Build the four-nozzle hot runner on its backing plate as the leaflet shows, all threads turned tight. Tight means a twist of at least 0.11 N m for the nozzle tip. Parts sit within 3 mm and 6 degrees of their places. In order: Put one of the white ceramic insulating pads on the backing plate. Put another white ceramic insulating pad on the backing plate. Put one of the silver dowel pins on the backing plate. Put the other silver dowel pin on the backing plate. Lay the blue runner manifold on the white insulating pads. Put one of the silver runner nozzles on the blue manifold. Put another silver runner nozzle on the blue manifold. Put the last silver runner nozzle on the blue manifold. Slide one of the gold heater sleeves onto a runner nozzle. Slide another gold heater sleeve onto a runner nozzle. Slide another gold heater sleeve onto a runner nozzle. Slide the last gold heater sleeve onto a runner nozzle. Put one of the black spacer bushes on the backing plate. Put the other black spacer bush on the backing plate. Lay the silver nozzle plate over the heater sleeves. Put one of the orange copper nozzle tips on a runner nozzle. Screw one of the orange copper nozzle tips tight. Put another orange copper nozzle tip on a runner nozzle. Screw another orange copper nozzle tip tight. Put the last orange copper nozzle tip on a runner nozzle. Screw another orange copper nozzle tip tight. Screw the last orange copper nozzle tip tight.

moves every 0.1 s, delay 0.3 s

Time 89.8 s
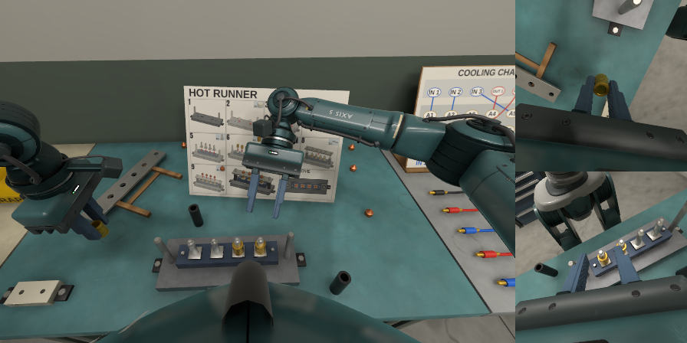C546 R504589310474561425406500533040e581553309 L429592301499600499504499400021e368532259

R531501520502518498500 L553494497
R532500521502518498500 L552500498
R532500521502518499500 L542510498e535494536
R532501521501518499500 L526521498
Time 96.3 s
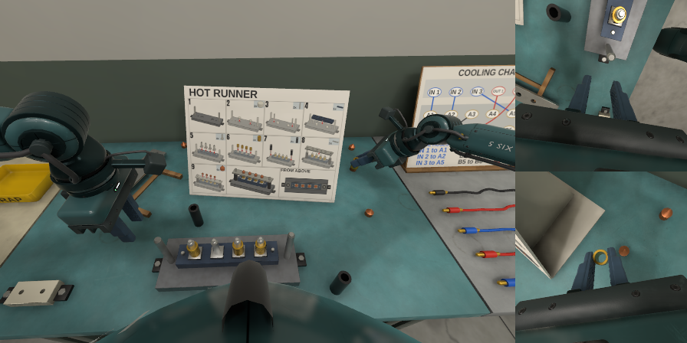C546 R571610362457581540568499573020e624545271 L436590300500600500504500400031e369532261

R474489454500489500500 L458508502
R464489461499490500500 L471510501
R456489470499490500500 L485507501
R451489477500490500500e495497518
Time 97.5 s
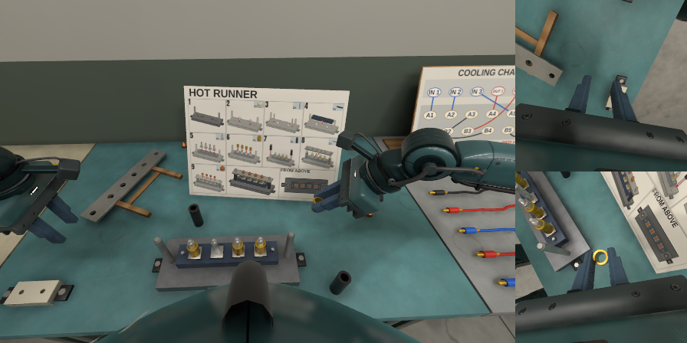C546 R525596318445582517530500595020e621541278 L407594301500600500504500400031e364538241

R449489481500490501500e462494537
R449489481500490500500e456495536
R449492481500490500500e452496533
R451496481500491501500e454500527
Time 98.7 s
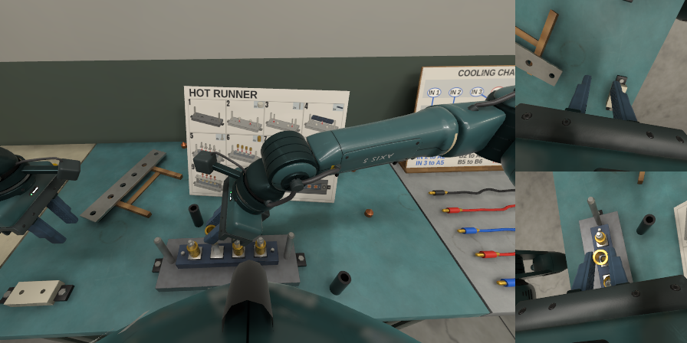C546 R477593300443582498497500600020e582540309 L407595301500600500504500400031e364538241

R501504501
R500507500500500499500
R500509500
R500511500
R500514500
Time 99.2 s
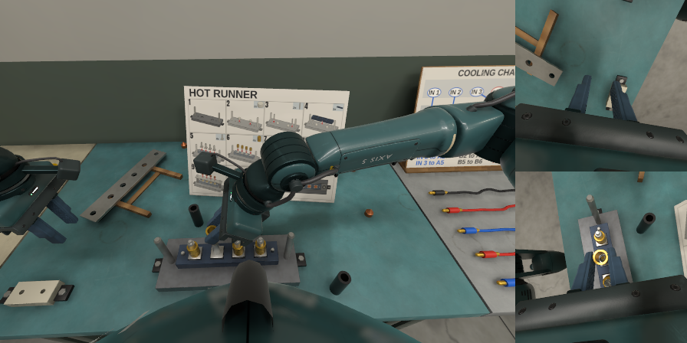C546 R477594300444583498497500600020e582540309 L407595301500600500504500400031e364538241

R500519500
R500523500
R500521500
R500516500
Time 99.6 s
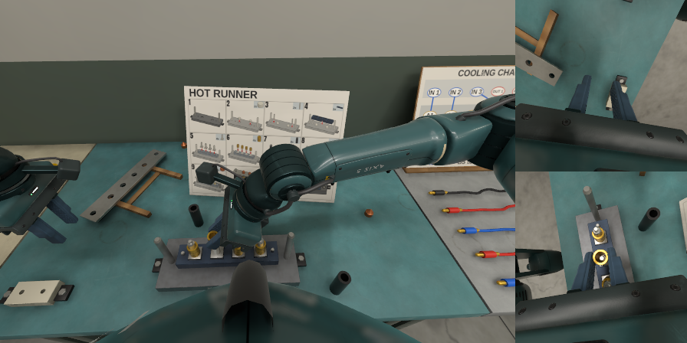C546 R477601300444583498497500600020e581545309 L407595301500600500504500400031e364538241

R501509500
R501503500
hold
hold
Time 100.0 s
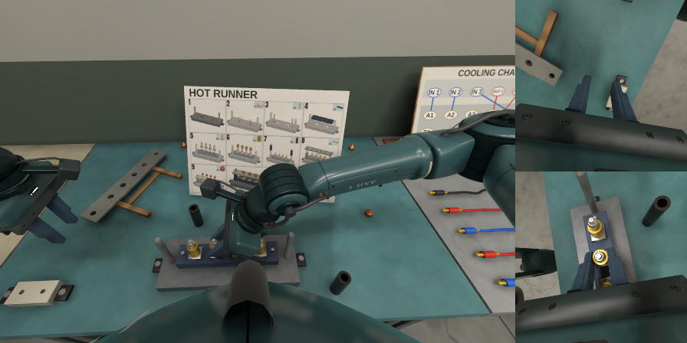C546 R477608300444583498497500600020e581550309 L407595301500600500504500400031e364538241

R501500500500500499511
hold
R500500500
hold
R499492500 L507498504500500500512
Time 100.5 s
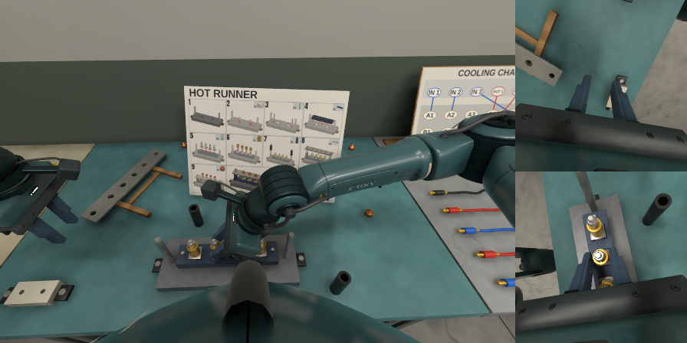C546 R477609300444583498497500600030e581550309 L407595301500600500504500400031e364538241

R499477500500500501500e502485501 L520494510
R507467499500498501511e510478498 L533496516
R522467496500495499500e522476493 L542503520
R535474492500493498500 L546509521e518489552
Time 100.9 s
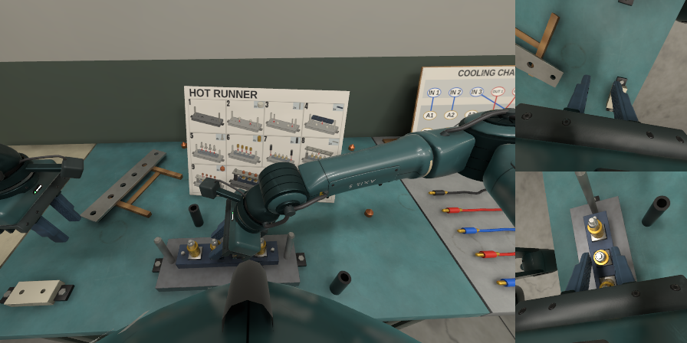C546 R477606300444583498497500600031e581549309 L410594303500600500504500400038e364538242

R545485489500490498500 L547512521e523488552
R551491489500489498500 L547512522
R553496488500489497500 L547513522
R553497488500489497500 L546513522
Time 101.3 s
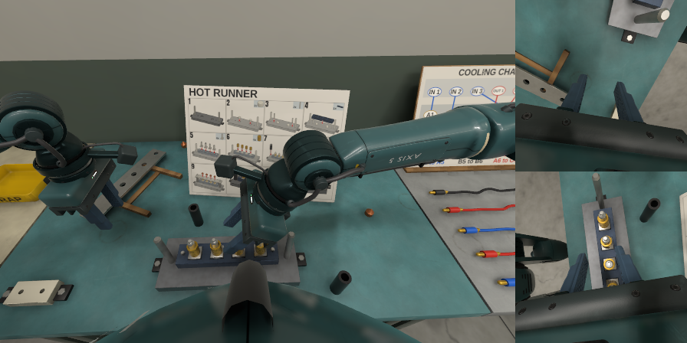C546 R490592297446584493486500599042e595538303 L430596312499600499504499400043e372531267

R553497488500489497500 L545514521
R553498488500488497500 L540515519
R553501488501488497500 L529516514
R550510488501489497500 L517513508
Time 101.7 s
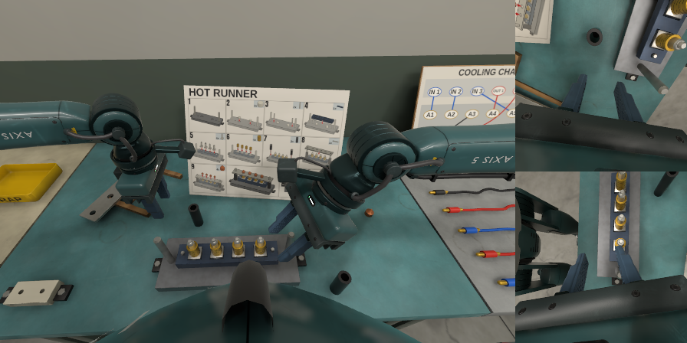C546 R513590292450585484471500596042e614538287 L451602322499600499504499400043e386531287

R544523490501489497500
R533532492500489497500e511506477 L501501501
R519535495500491497500e504504493
R508527498501494498500e498506502
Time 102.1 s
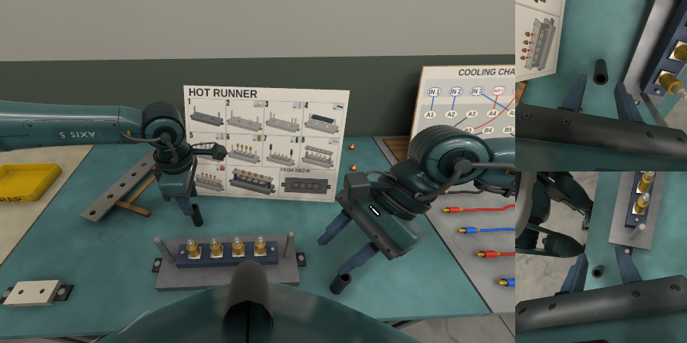C546 R534594287456587478455500589042e626541268 L459607326499600499504499400043e394534294

R503513500
hold
hold
hold
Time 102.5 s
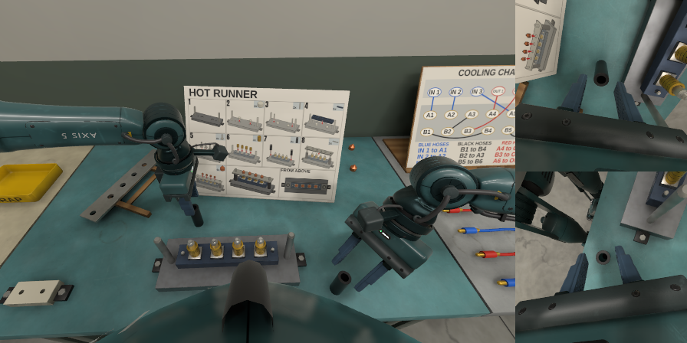C546 R539606285460588474446501584042e627543266 L459607326500600500504500400043e394534294

hold
L500510500
L500520500
L500522500e502507502
L500517500
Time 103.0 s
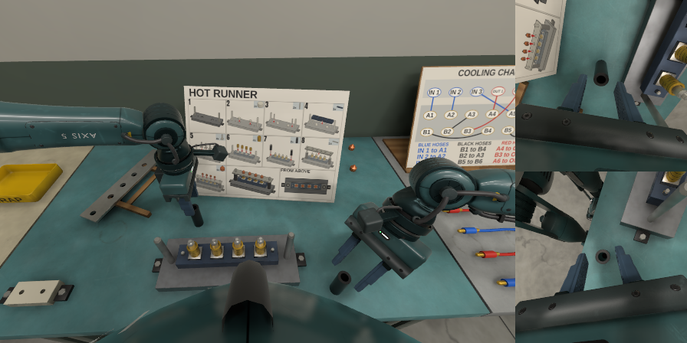C546 R540605286461588475447501585042e627543266 L459608326500600500504500400043e394534294

L500509500
hold
hold
L500500500500500500460
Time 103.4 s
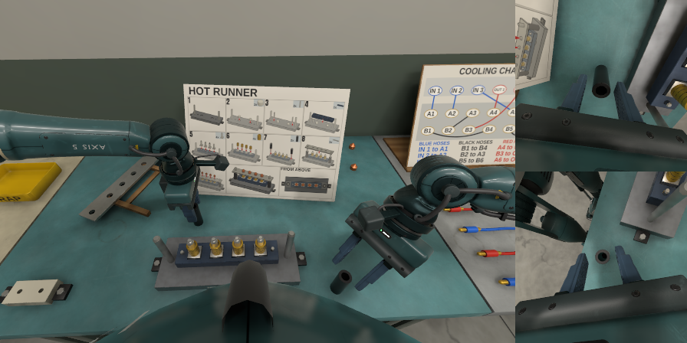C546 R539604286461588475447501585042e627543266 L459615326500600499504499400043e395536295

L500500500500500500460
L500500500500500500461
hold
hold
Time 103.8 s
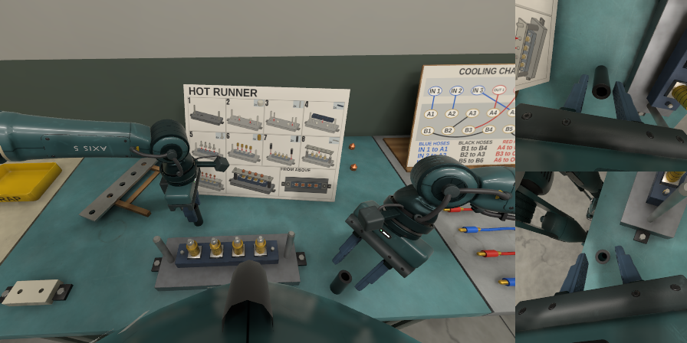C546 R540604286461588475447501585042e627543266 L459615326500600500504500400030e395537295

hold
L500497500
L500486500
L500472500
L500459498
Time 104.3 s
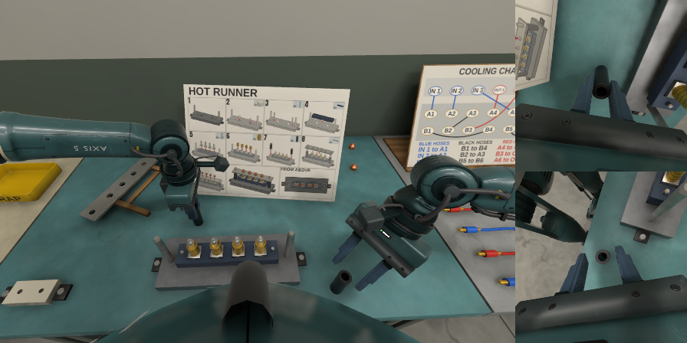C546 R540604286461588475447501585042e627543266 L459615326500600499504499400024e395536295

L499453496
L497453490
L495457482e489478487
L491464472
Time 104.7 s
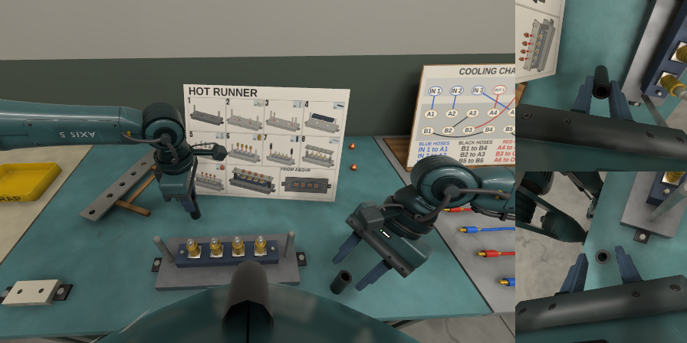C546 R540604286461588474447501585042e627543266 L459604326500600500504500400024e394532294

L489472464
L487482459
L487488459
L490496466
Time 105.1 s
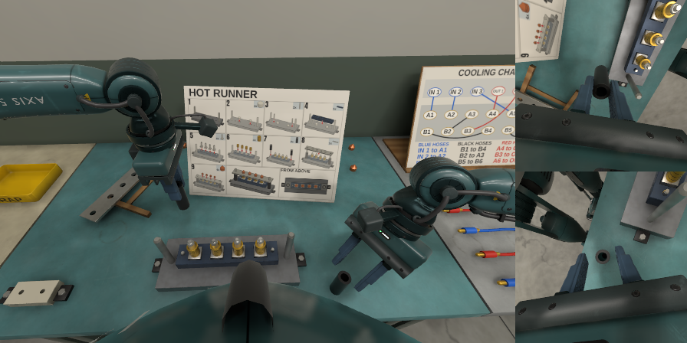C546 R539605286461588474447501585042e627543266 L456585316500600500504500400024e386523285

L493502476
R500500500 L496503488
hold
L500500500
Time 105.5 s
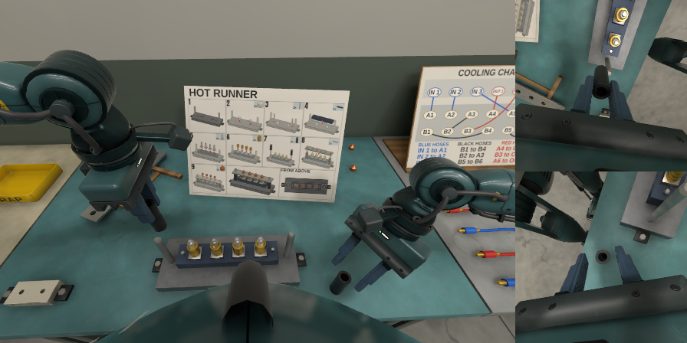C546 R540605286461588474447501585042e627543266 L451581300500600500504500400024e379523277

hold
R500502500 L500500500
R500511500 L500503500
R500520500 L500507500500500499500
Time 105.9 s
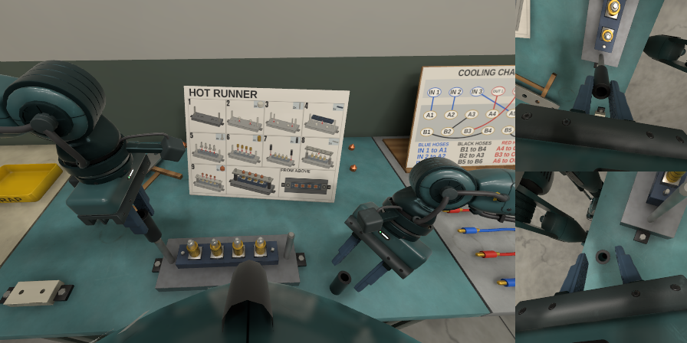C546 R539605285461588475447501585042e627543266 L450582298500600500504500400024e379524277

R500521500 L500508500e499501499
R500517500500500500460 L500509500
R500509500500500500460 L500513499
R500503500500500500461 L500518500
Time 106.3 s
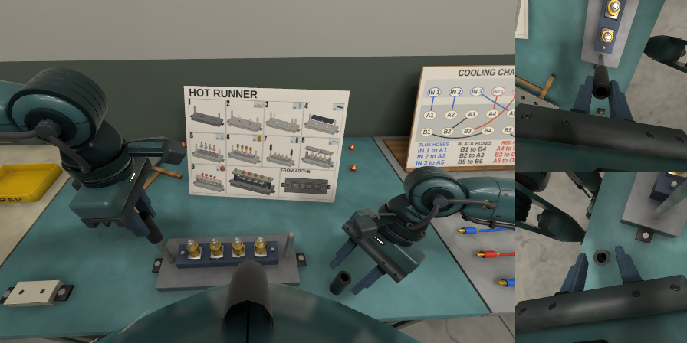C546 R539612285461588474447501585042e626545267 L450585298501600499504499400024e378525276

L500522500
L500524500
L500524500
L500524500
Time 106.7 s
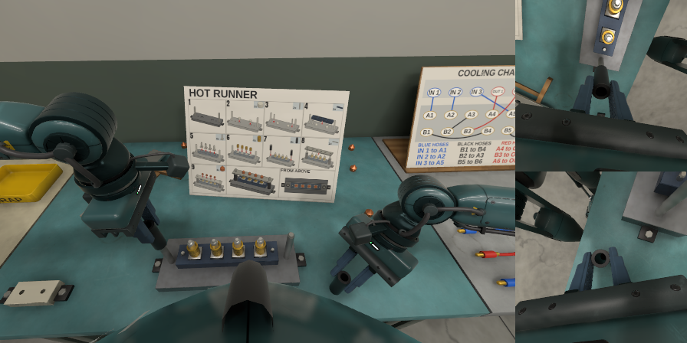C546 R539615286461588474447501585024e626546268 L450592298501600500504500400024e379528278

L500524500e502508504
L500523500
L500520500
L500516500
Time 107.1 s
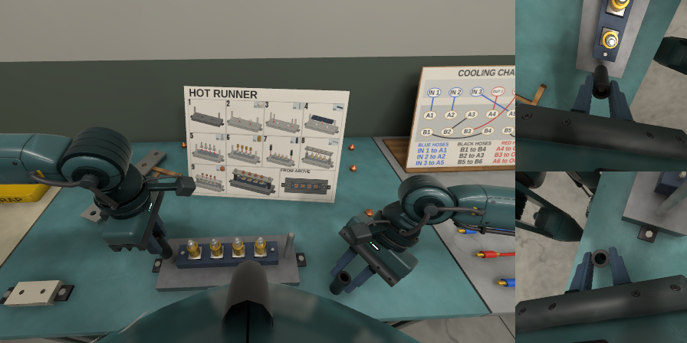C546 R539615286461588474447501585024e626546268 L450603298501600499504499400024e379533279

L500509500
hold
hold
L500501500500500500510
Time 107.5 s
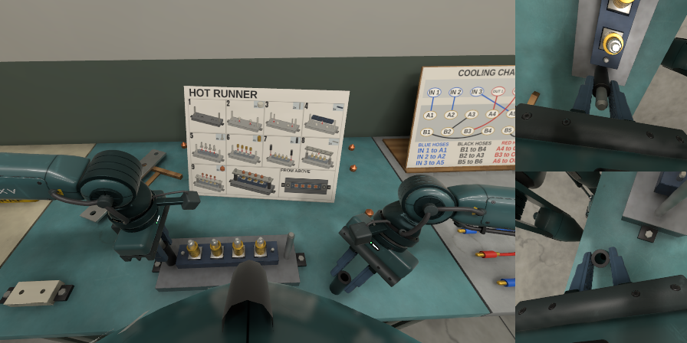C546 R539615286461588474447501585024e626546268 L450610298501600500504500400024e380536281

hold
hold
hold
R500497500 L500497500
R500486500500502500500 L500485500
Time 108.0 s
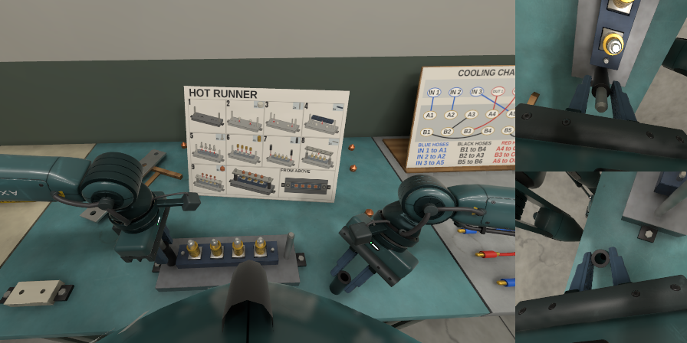C546 R539615286461588474447501585024e626546268 L450611298501600500504500400034e380536281

R500472501500505500500 L500471500
R498460502500509500500 L499460502500498500500
R496454503500513500500 L496457505500495500540e495479490
R490454506500514500500 L487469516500490500500
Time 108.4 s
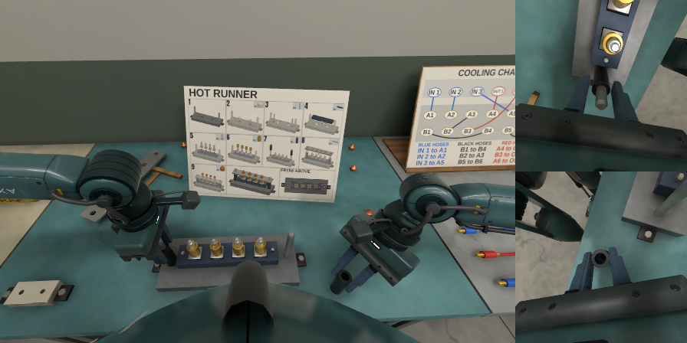C546 R539611286460588475449501586024e627544266 L450606298501600500504500400034e379533279

R484457510499514501500 L477485527499485500500
R474464516499514501500e489484524 L473501533499482500500
R466472520500514500500 L472510535500482500500
R462480522500514500500 L472515535500482500500
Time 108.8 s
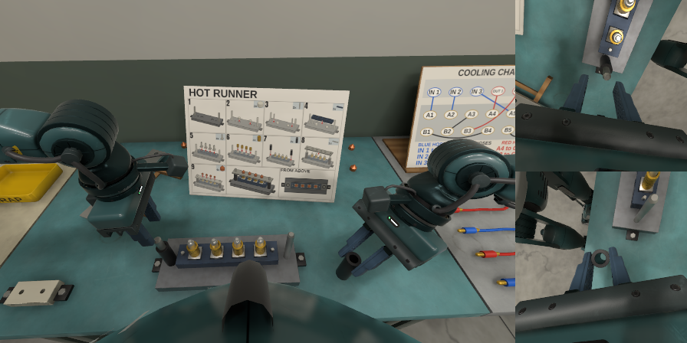C546 R536591288457589484465501594024e627539265 L446591304501600500515500401049e376528275

R462488522500514501500 L472516534500483500500
R469496518500511501500 L473516533501483501500
R478501513500508500500 L473515533501482501500
R489502507500505500500 L474514533500482500500e505502508
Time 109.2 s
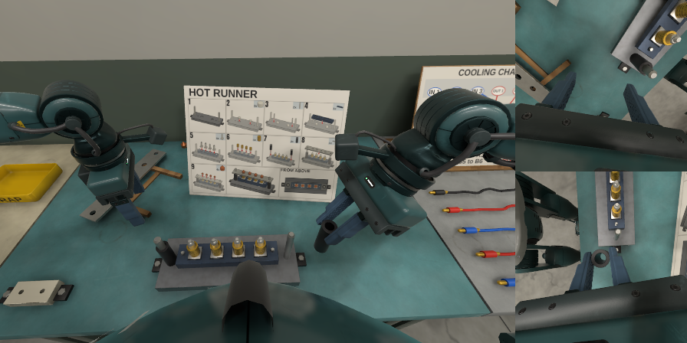C546 R522580296454589492486501599024e618532282 L435595318501600499541498409074e375531273

R497501502 L474515534500483500500
L474515533501483501500
L473515533501483501500
L473515533501482500500
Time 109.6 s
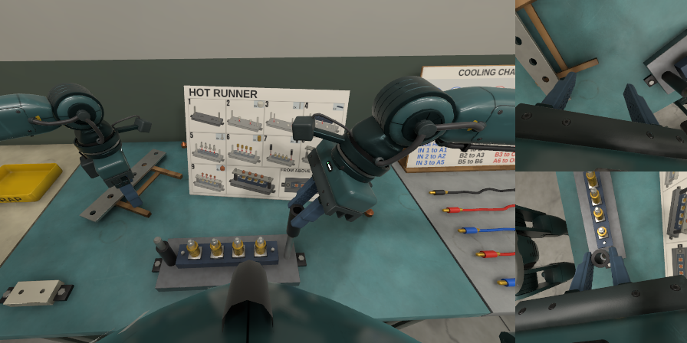C546 R514580301454589497496501600024e613532288 L423602333501600499564499423074e377533276

L473515533500482500500
L474516533500483500500
L476517531501484500500
L481517524501486501500
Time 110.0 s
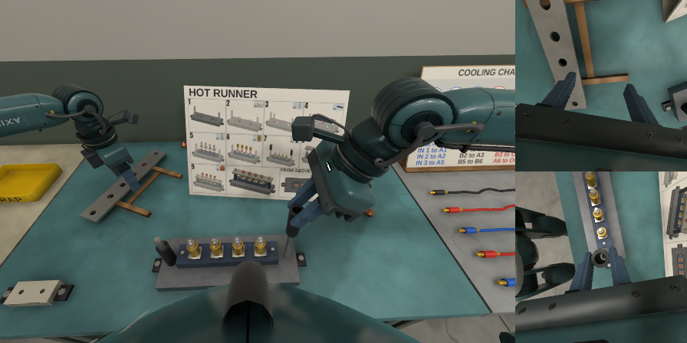C546 R514580301454589497496501600024e613532288 L411609347501600499582499443074e381536282

L488515516501490501500
L494509508501495500500
L498503502500498500500
hold
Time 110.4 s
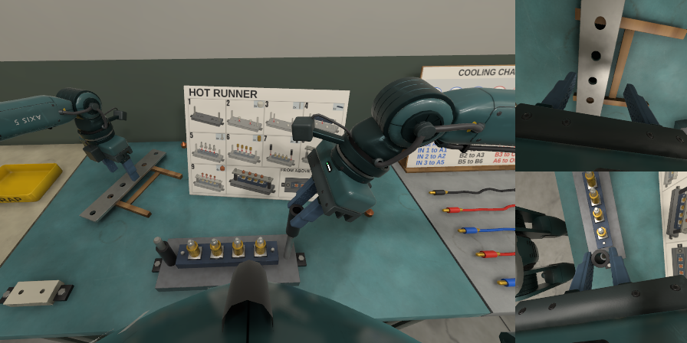C546 R514580301454589497496501600024e613532288 L401616359500600499593499463074e387541289

L501500500
R500500500 L500501500
R500503500 L500508500
R500507500 L500516500
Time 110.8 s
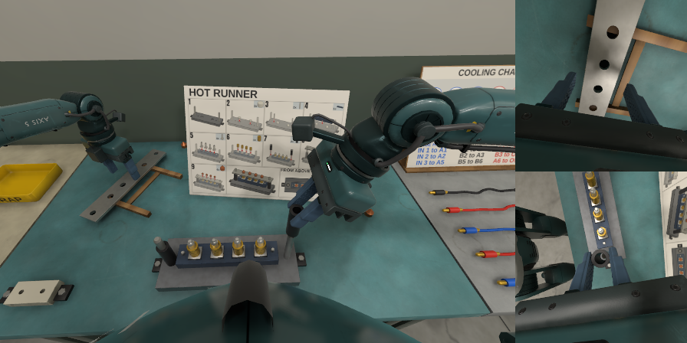C546 R514580301454589497496501600024e613532288 L400618360500600499594500466074e388542289

R500508501 L500517500
R500509501501500500500 L500513500500500500460
R500513500 L500507500500500500460
R501519500 L500502500500500500460
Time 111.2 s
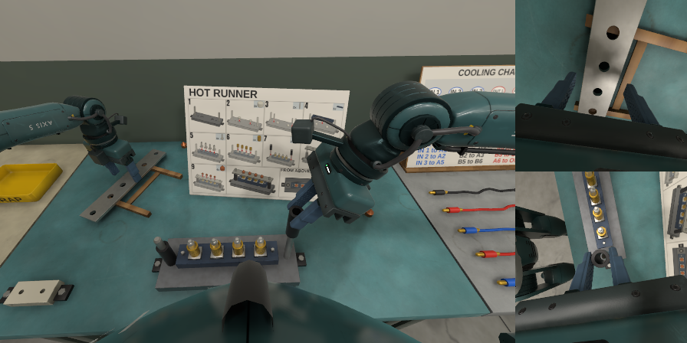C546 R514582301454589497496501600024e613533288 L400622360500600499594500466074e389544290

R500522500e500507501 L500500501500500500460
R500524500e498507502 L500499501500500500460
R500524500 L500499501500500500490
R500524500 L500499501500500500490
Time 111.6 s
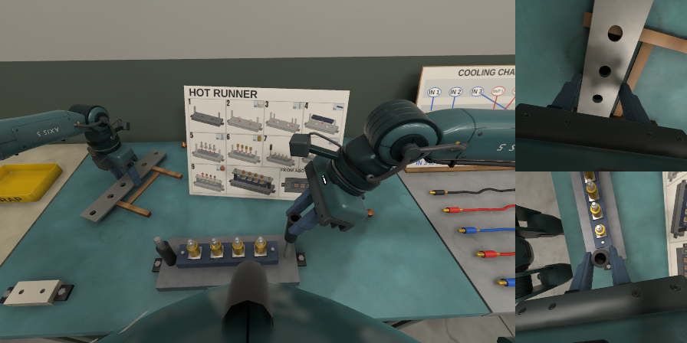C546 R514588301454589498496500600024e613535288 L400625360500600499594500466056e389545290

R500524500 L500499500500500500490
R500523500
R500521500
R500516500
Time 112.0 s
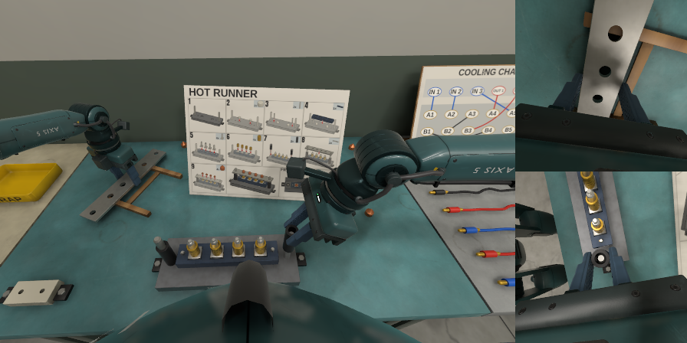C546 R514600301454589498496500600024e612541289 L400625360500600499594500466056e389545290

R500509500
hold
hold
hold
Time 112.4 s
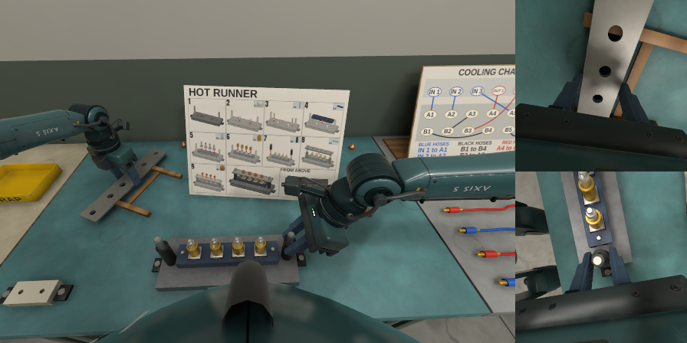C546 R514608301454589498496500600024e612544289 L400625360500600499594500466056e389545290

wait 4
R500501500500500500510
hold
hold
hold
R500491500 L502492497500501500500
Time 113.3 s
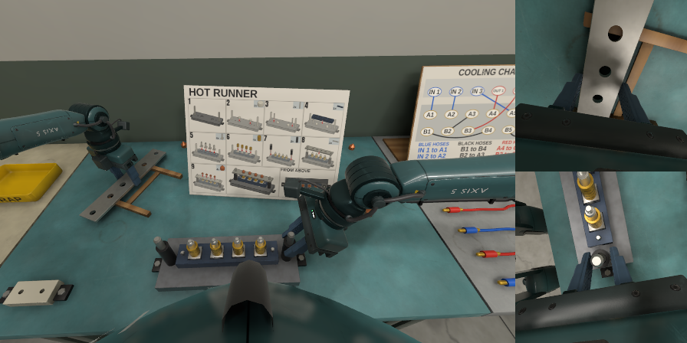C546 R514609301454589498496500600034e612544289 L400625360500600499594500465056e389545290

R500476500 L506480490500504500500e490485492
R506465502500499499505 L511471479501508500500
R514464506501497497500 L518468466500512500500
R526477512501494495500 L522473457499515500500
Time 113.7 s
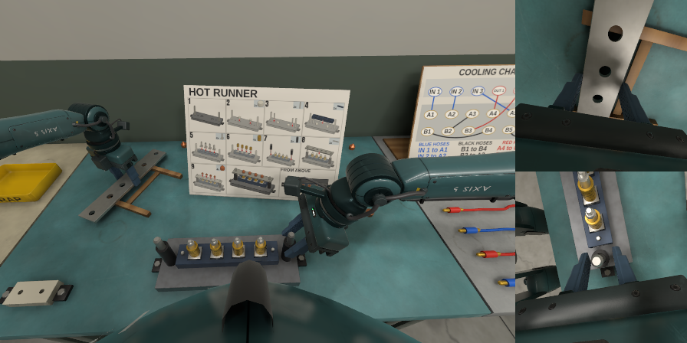C546 R514604301454589498496500600034e612542289 L402622358500600499593500463056e387543288

R539498519501491492500e512492485 L525478455500515500500
R547514524501489490500 L527481456500515500500
R548520524501489489500 L530480458500516499500
R548521524502489489500 L534480461499516499500
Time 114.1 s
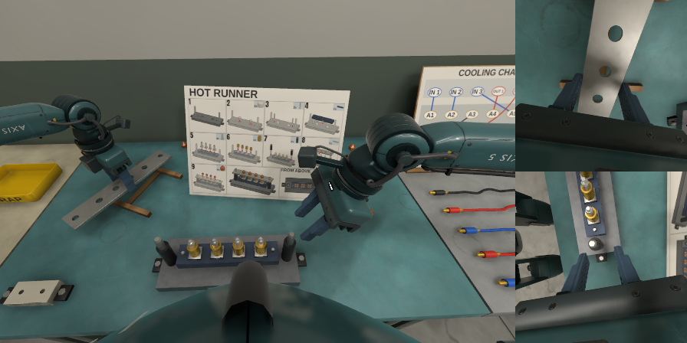C546 R525595307461592495488500599039e617537284 L410612341500600500583500445056e378537277

R548519525503488489500 L538479466499515500500
R548520525504488489500 L542480471500515500500
R548520525504488489500 L546480475500516500500
R547520525505488490500 L547480478500516500500
